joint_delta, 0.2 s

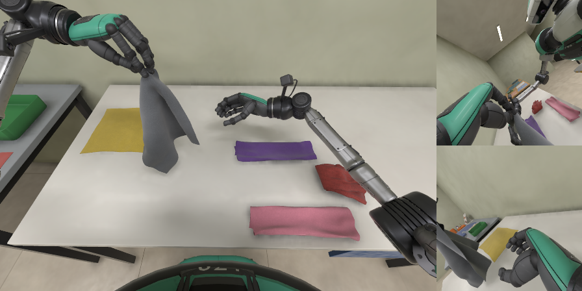R joints 35 28 -33 82 102 -54 8, 521 -16 971, -35 86 -38, 93 38 -1, 44, tips 15 17 124, 21 76 125, 4 76 125, -13 77 122, -28 78 109. L joints 51 42 -22 87 129 -91 -61, 453 152 1160, -11 -64 -76, 13 75 -65, 0, tips 11 -42 124, 21 -45 124, 9 -53 127, -12 -47 122, -27 -49 109. Torso joints 311. Base. Head 0 49. Camera 104 0 1359, 61 0 -79, 0 -100 0

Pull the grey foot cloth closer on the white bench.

R500500500500500500500501t500500500i500500500m500500500r500500500l500500500 Lt509463479i497517491m496514492r500500500l500500500 B500500500
